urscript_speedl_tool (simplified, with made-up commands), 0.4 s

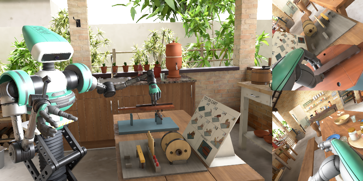R -251 252 769, 89 34 -30, -29 -8 -95, 96, tips 15 -12 123, 21 106 124, 4 106 125, -13 107 122, -28 104 102. L 108 418 1633, 6 100 0, -12 1 99, 15, tips 15 -31 124, 24 -60 126, 7 -61 125, -11 -43 56, -22 -42 51. Base. Camera 603, -1 19 98, 100 4 0

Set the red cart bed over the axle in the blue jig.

right: speedl(in_tool([0.000, 0.000, 0.000, 0.00, 0.00, 0.00]), a=5)
right: rq_move(0)
right: set_thumb([0.000, 0.000, 0.000])
right: set_index([0.000, 0.000, 0.000])
right: set_middle([0.000, 0.000, 0.000])
right: set_ring([0.000, 0.000, 0.000])
right: set_little([0.000, 0.000, 0.000])
left: speedl(in_tool([-0.011, 0.084, 0.058, 0.00, 0.00, 0.00]), a=5)
left: rq_move(254)
left: set_thumb([0.000, 0.000, 0.000])
left: set_index([0.000, 0.000, 0.000])
left: set_middle([0.000, 0.000, 0.000])
left: set_ring([0.000, 0.000, 0.000])
left: set_little([0.000, 0.000, 0.000])
set_base([0.000, 0.000, 0.000])
